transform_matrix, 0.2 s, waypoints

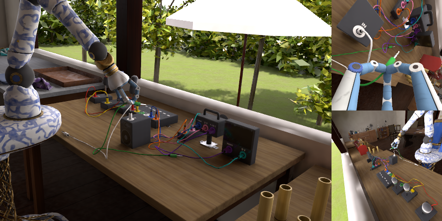R 381 -346 987, 43 -37 -82, 9 -89 45, 1, tips 0 -10 132, 6 3 130, -8 6 133. Base. Camera -427 -1358 1376, 67 68 -31, 72 -69 5
matrix: 0.900 0.091 0.427 0.381 0.267 -0.888 -0.374 -0.346 0.345 0.450 -0.823 0.987; gripper: 0.001; thumb: 0.000 -0.010 0.132; index: 0.006 0.003 0.130; middle: -0.008 0.006 0.133
base: 0.000 0.000 0.000

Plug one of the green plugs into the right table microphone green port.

matrix: 0.884 0.196 0.425 0.366 0.369 -0.850 -0.376 -0.312 0.287 0.489 -0.824 1.023; gripper: 0.000; thumb: 0.000 -0.002 0.127; index: -0.001 -0.001 0.124; middle: 0.003 -0.002 0.124
